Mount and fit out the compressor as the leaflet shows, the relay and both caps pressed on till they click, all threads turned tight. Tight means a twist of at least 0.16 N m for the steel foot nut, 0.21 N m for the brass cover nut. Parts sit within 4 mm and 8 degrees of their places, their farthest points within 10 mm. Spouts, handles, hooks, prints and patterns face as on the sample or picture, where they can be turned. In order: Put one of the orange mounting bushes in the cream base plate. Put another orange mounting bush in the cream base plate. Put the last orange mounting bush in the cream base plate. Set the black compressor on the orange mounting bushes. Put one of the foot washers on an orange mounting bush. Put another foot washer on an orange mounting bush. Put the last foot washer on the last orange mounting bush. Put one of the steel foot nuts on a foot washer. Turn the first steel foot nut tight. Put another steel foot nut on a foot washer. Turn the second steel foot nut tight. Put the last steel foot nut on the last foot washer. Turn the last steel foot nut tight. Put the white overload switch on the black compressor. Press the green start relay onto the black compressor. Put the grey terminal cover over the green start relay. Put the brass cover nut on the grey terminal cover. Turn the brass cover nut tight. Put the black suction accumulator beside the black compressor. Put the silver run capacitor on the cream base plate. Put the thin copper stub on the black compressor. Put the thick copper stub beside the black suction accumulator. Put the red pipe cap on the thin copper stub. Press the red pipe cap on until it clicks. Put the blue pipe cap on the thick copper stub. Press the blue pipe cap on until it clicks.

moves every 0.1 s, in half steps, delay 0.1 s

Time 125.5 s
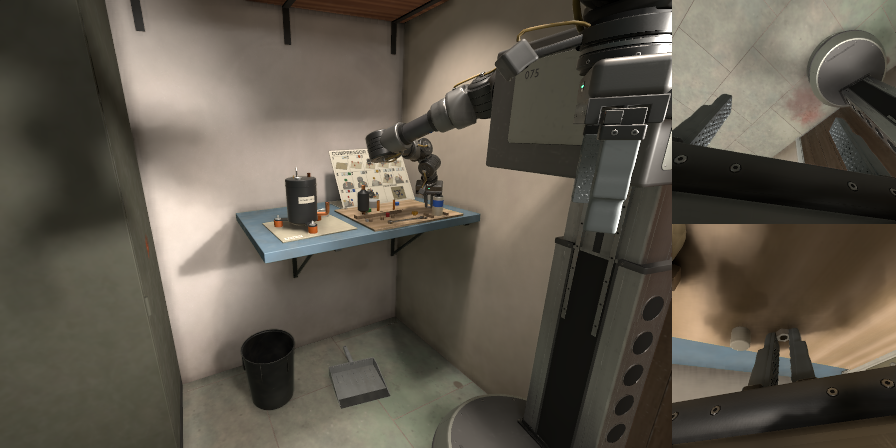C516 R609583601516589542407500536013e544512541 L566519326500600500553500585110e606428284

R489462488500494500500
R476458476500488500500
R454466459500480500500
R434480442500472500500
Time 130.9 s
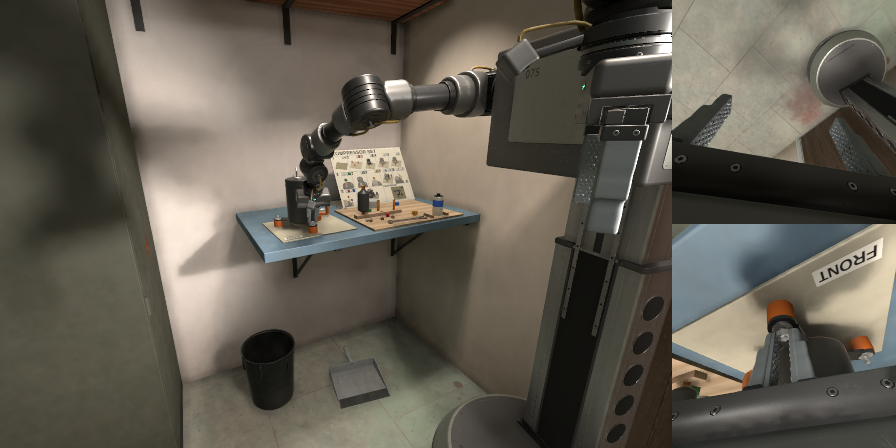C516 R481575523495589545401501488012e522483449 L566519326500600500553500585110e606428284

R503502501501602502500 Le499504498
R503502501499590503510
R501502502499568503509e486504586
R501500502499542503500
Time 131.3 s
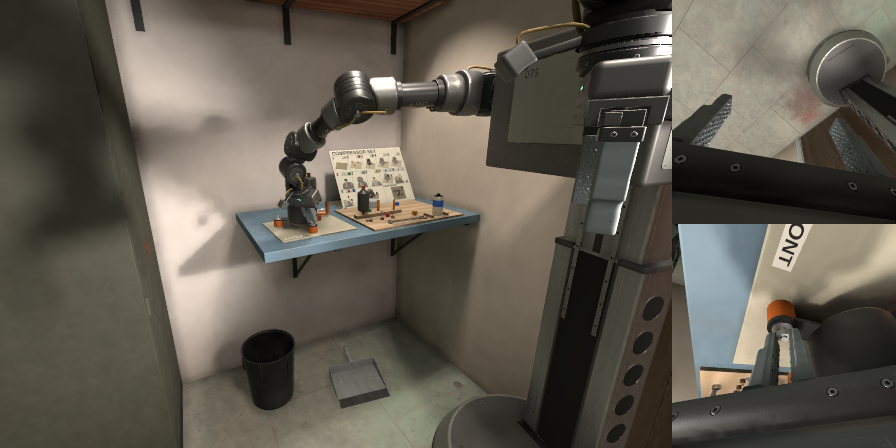C516 R481575522522589540412501548012e516478468 L566519326500600500553500585110e606428284

R501500502500520500500
R500498500500504500500
R499500498500484500500e503510476
R500502500500464500500
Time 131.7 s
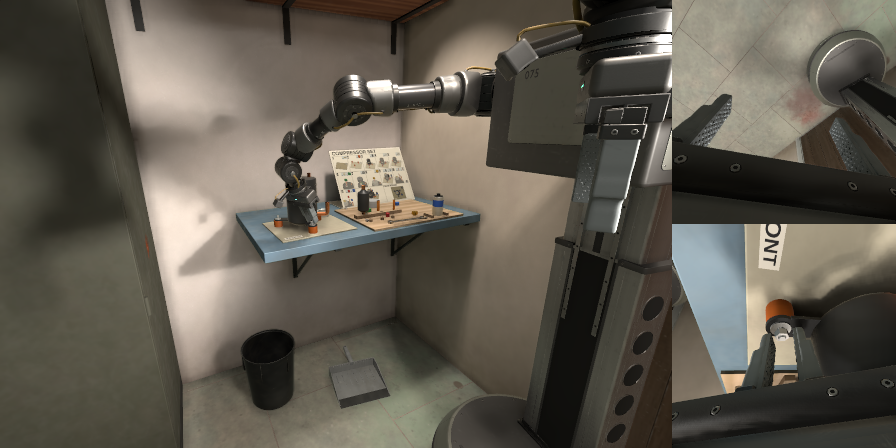C516 R481575523529589535422500563021e516479476 L566519326500600500553500585110e606428284

R500502500500434500500
R498498501498410501500
R497496499498394501500e530530388
R496496500501392502500e530526410
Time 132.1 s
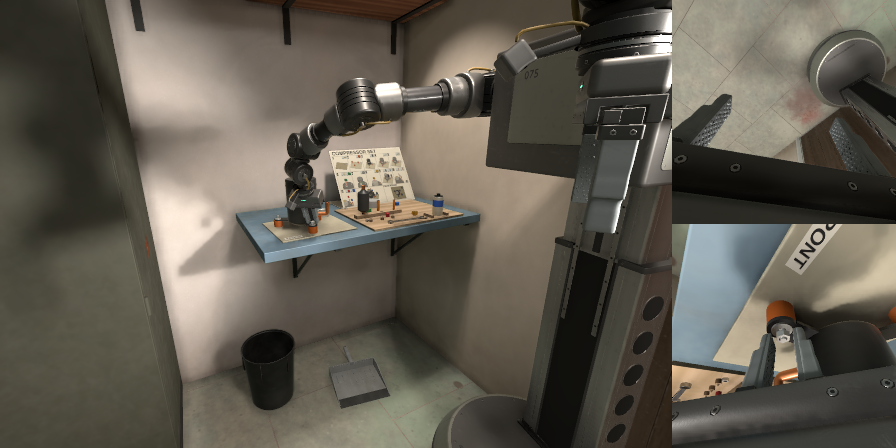C516 R481575523509589544402501518021e518483459 L566519326500600500553500585110e606428284

R496500500501392502500
R497502499500390500500
R496500500500388500500e506528495
R496502497500392500500
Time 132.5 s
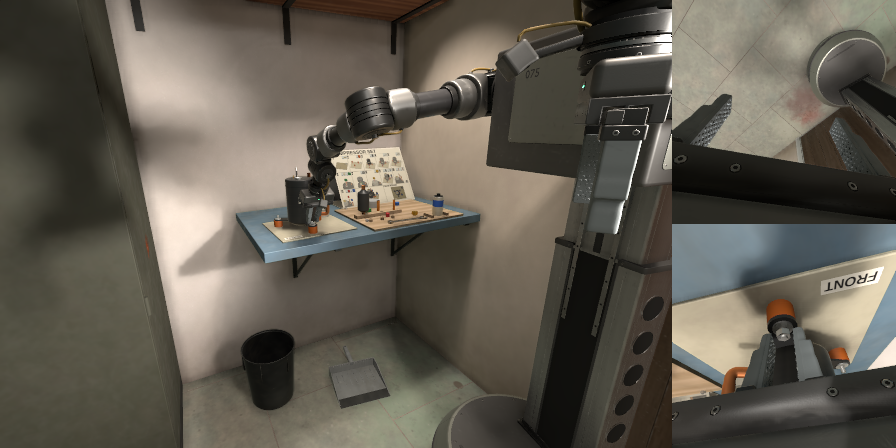C516 R481575523475589537417500445021e524489446 L566519326500600500553500585110e606428284

R497500499500398500500
R497500499500410500500
R497500499498434501500
R499502498498456501478
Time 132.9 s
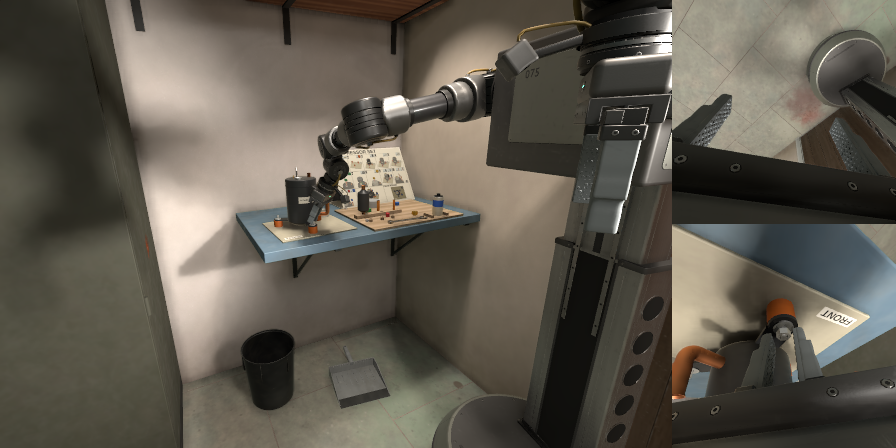C516 R480575522457589514469501405021e522493453 L566519326500600500553500585110e606428284

R499500498500478500500
R501500497500492500500
hold
R500498500500504500500
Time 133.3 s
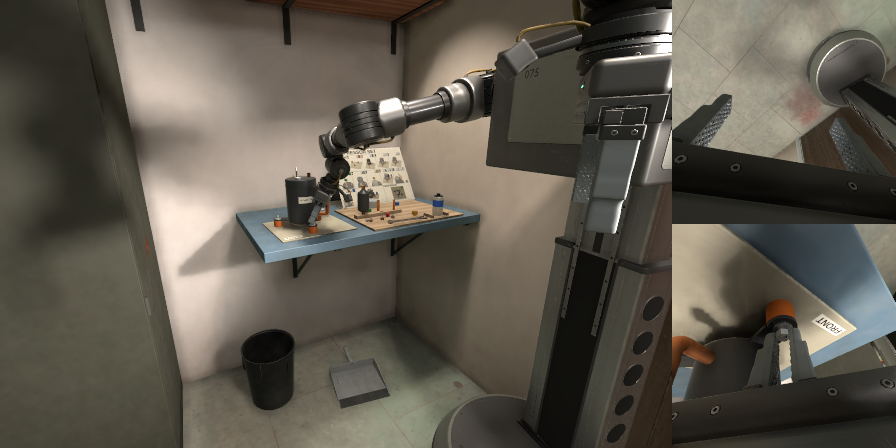C516 R480575522455589508483500401013e520494459 L566519326500600500553500585110e606428284

R501498502500518500500
R501498502500536500500
R501498502500564500500
R502500504500590500500
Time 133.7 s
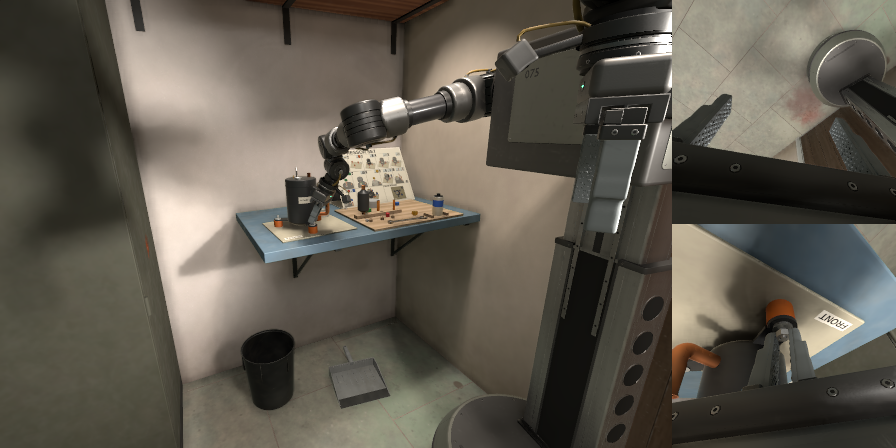C516 R480575522458589516466500406013e521494455 L566519326500600500553500585110e606428284

R504500503500604500500e515478450
R504498503500608500500
R504500503498608501500
R504500503499608503500
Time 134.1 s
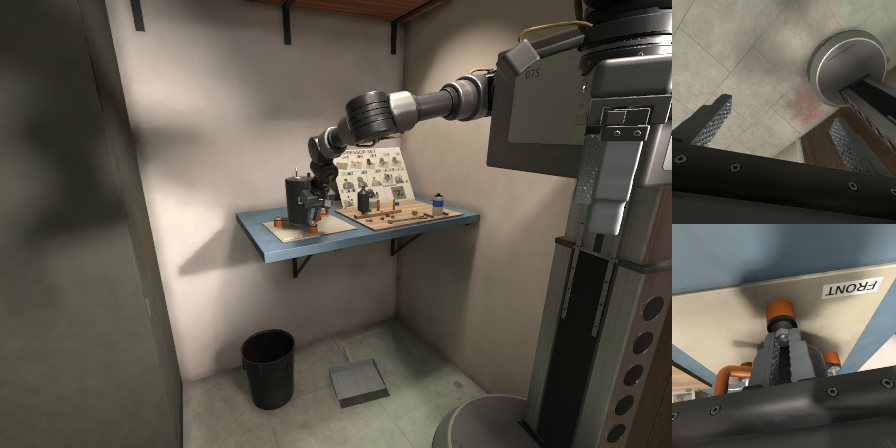C516 R481575523479589540412501452013e524491445 L566519326500600501553500585110e606428284

R505500502499608503500e474458558
R504500500499608503500
R504500500499602503500
R504500500501590502500
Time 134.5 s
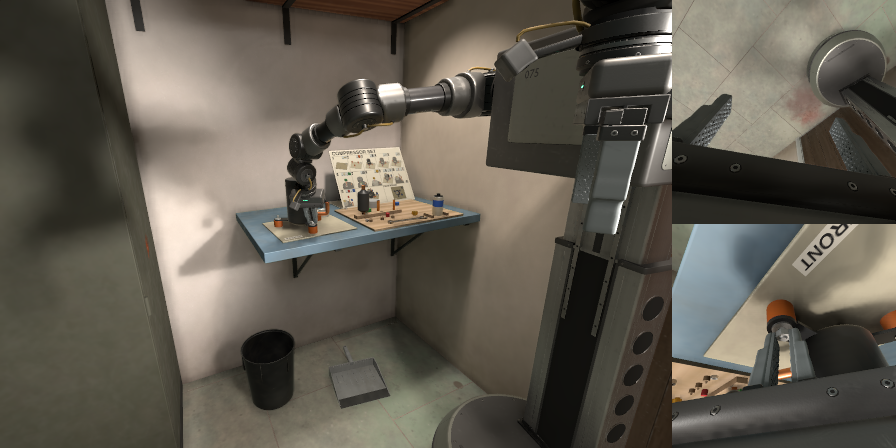C516 R481575523513589544404501526013e519484456 L565519326500600501553500585110e606428284

R503498501501566502500
R502498499501542502500
R500498500501520502500
hold
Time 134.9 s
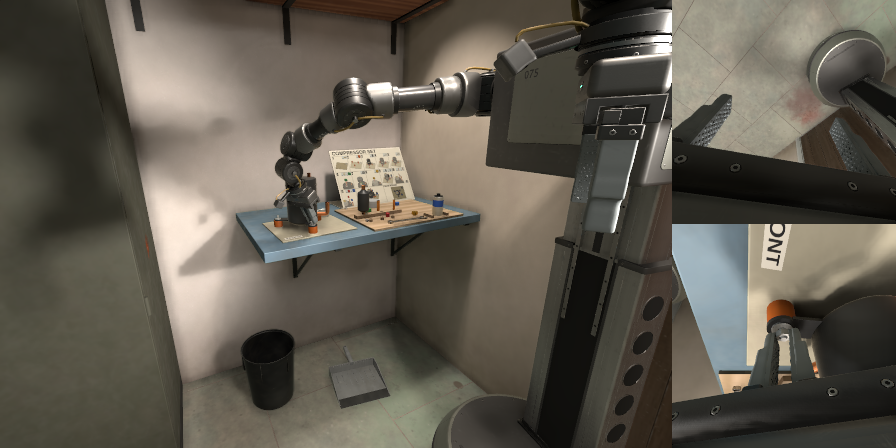C516 R482575523529589535423501564013e516480475 L566519326500600500553500585110e606428284

hold
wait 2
R500498500500500500510
R500498500500500500508
hold
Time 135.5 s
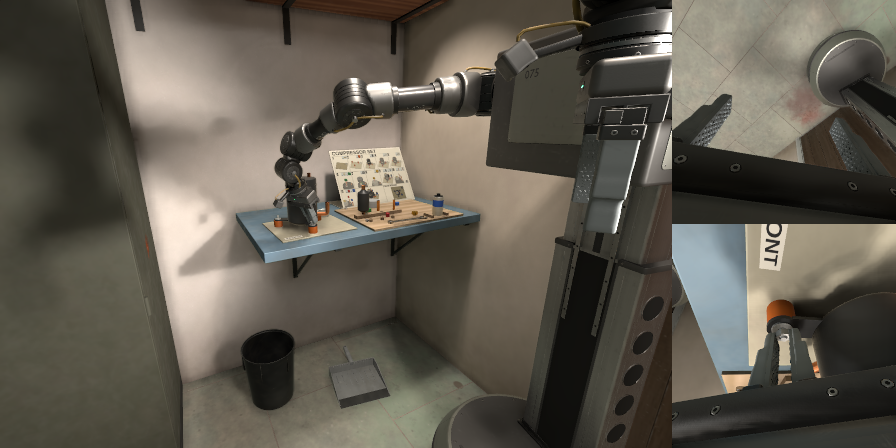C516 R482575523530589535423500564013e516480476 L566519326500600500553500585110e606428284

hold
hold
hold
R501500502500490500500
